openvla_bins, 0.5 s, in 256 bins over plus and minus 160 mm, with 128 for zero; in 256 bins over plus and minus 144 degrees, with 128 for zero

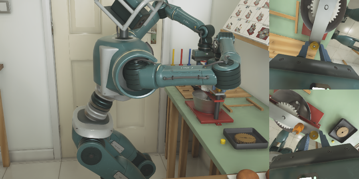R 361 -6 1315, -2 94 34, 78 22 -59, 34. L 334 -76 1513, -1 94 33, -98 5 -18, 36. Base. Camera 579, 1 -94 -33

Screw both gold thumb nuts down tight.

128 128 128 128 132 130 0 128 128 128 128 133 130 0 128 128 128
